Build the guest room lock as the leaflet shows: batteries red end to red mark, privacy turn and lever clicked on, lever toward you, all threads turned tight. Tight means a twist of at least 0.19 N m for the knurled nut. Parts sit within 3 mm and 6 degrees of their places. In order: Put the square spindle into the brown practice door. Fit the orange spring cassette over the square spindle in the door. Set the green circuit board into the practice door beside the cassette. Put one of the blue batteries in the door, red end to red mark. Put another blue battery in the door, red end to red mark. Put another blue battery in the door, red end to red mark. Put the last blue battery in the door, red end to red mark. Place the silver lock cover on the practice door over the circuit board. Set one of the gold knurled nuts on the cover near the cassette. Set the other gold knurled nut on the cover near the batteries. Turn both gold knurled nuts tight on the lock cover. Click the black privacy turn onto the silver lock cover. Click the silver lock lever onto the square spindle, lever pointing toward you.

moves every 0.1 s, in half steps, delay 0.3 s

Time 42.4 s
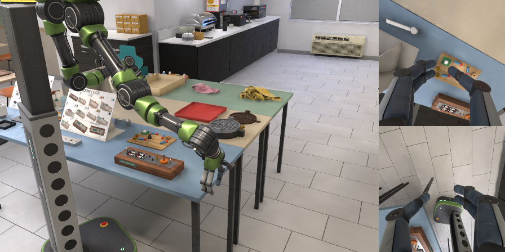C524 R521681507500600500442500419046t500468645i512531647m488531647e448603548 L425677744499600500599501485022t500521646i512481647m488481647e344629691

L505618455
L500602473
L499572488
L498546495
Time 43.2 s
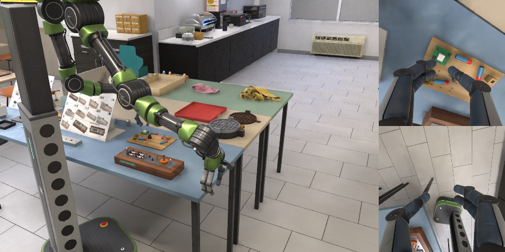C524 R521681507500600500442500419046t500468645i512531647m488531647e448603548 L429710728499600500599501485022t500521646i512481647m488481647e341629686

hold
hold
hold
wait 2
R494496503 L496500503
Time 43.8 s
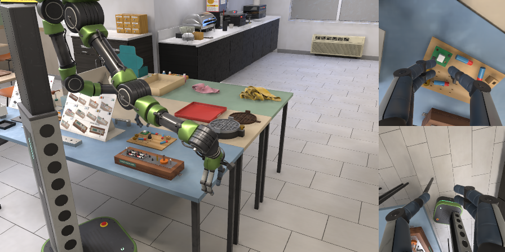C524 R521681507500600500442500419046t500468645i512531647m488531647e448603548 L429711728500600500599500485022t500521646i512481647m488481647e342629686

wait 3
L497500501
hold
R497498501
L497500501
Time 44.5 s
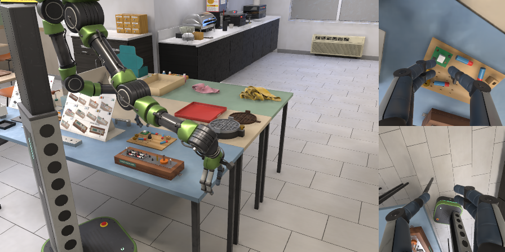C524 R521680508500600500442500419046t500468645i512531647m488531647e447603548 L429712728500600500599500485022t500521646i512481647m488481647e342629686

L495506502
L495514502
L495528502
L495538502499502497500
L496542503
L497538501
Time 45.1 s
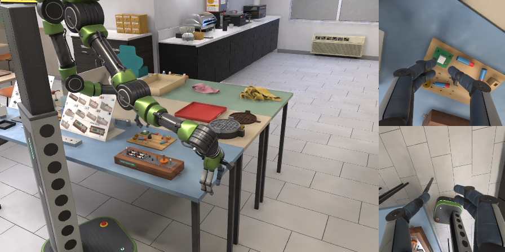C524 R521680508500600500442500419046t500468645i512531647m488531647e447603548 L428713728500600500599500485022t500521646i512481647m488481647e342629687

L497528501
L497518501
hold
L498504499500500500500
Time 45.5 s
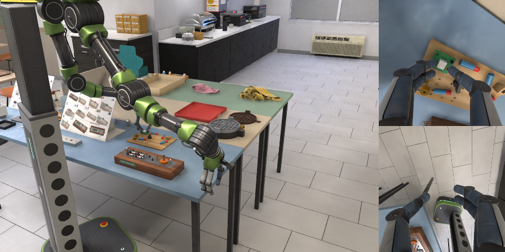C524 R521680508500600500442500419046t500468645i512531647m488531647e447603548 L428719728500600500599500484022t500521646i512481647m488481647e344629688

hold
Lt500495500i500505500m500505500
hold
Lt500495500i500505500
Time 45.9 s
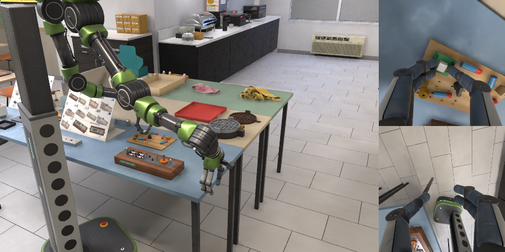C524 R521680508500600500442500419046t500468645i512531647m488531647e447603548 L428722728500600500599500484022t500521646i512481647m488481646e345629689

Lt500495500i500505500m500505500
Lt500495500i500505500m500505500
Lt500495500i500501500m500505500
Lt500500499m500505500
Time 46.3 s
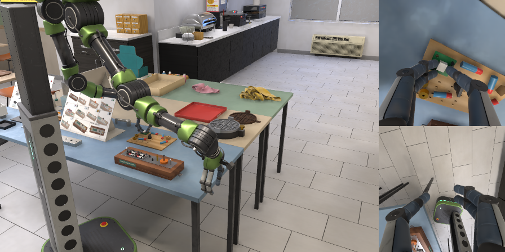C524 R521681508500600500442500419046t500468645i512531647m488531647e447603548 L428722728500600500599500484014t500516646i512485647m488485646e345629689

Li500500499m500505500
Lt500501499m500505500
L497500501t500498499i500502499m500500499
Lt500494499i500504499m500501499
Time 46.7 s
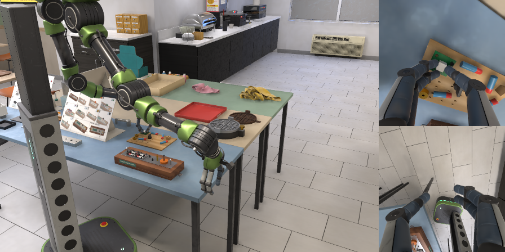C524 R521680508500600500442500419046t500468645i512531647m488531647e447603548 L428722728500600500599500484009t500513646i512485647m488490647e345629689

Lt500491497i500507498m500503498
Lt500491497i500508498m500505498
Li500509497m500504498
Li500510497
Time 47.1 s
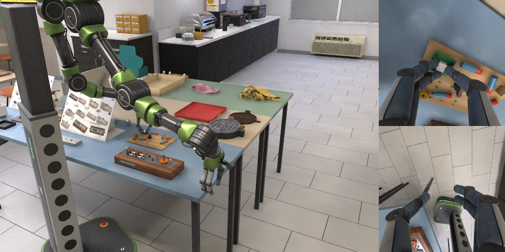C524 R521680508500600500442500419046t500468645i512531647m488531647e447603548 L428722728500600500599500484007t500514645i512486647m488493646e345629689

Lm500502499
Lt500494498m500501500
Li500509497
hold
L497492501
L498480499
L500468487500514500500
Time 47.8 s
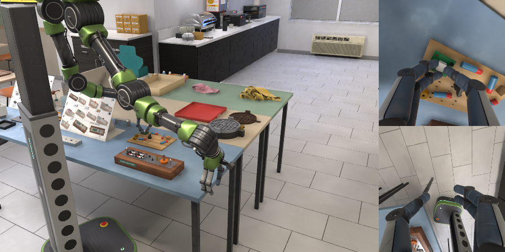C524 R521680508500600500442500419046t500468645i512531647m488531647e447603548 L428722728500600500599500484004t500512645i512486647m488495645e345629689

L504458466500534500500
L510454446500564500500
L512456429500590500500
L514464421500610500500t500493497i500510496m500502499
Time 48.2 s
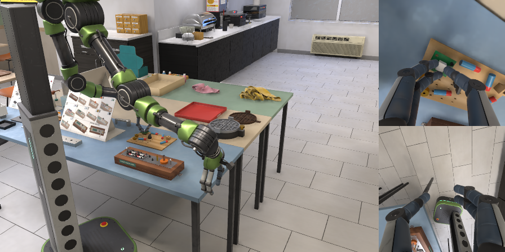C524 R521680508500600500442500419046t500468645i512531647m488531647e447603548 L428719728500600500598500483004t500512645i512486647m488495645e344629688

L515468422498620499500
L516474425497624501500
L514476429497626501500
L513478432497626501500
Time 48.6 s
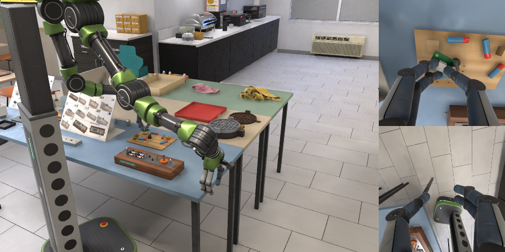C524 R521680508500600500442500419046t500468645i512531647m488531647e447603548 L430713719500600501585500448004t500512645i512486647m488495645e344629687

L512480434497626501500
L511480436499626502500
L510482438499626502500
L509484439506624492500
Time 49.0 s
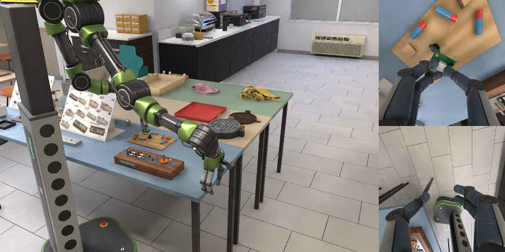C524 R521680508500600500442500419046t500468645i512531647m488531647e447603548 L433708705500600501520501402004t500512645i512486647m488496645e353627689

L507484438511620479500
L504486439516618470500
L503486443517618468500
L505488446517620475500
